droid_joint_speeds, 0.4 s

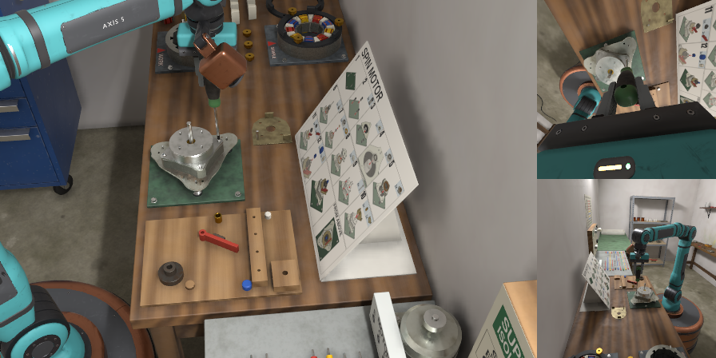R joints -12 -7 98 0 88 129, 577 110 1043, 0 0 -100, 89 -45 0, 31. Camera 233 -841 1801, 30 62 -73, 89 -46 -1

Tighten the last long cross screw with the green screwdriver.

[0.00, 0.00, 0.00, 0.00, 0.00, 1.29, 0.80]
